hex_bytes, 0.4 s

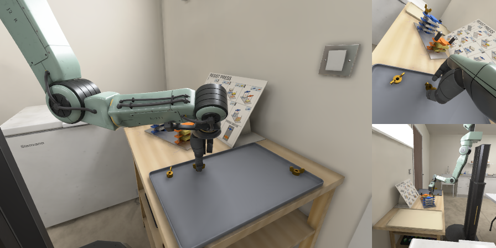R 35 333 500, 0 100 0, 2 0 100, 19, tips 20 30 149, 20 83 150, 8 53 89, -14 49 80. Base. Camera 373, -1 37 93, 100 2 0

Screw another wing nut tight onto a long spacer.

8018018C1800800800D64800800800800800800800800800800800800800800800
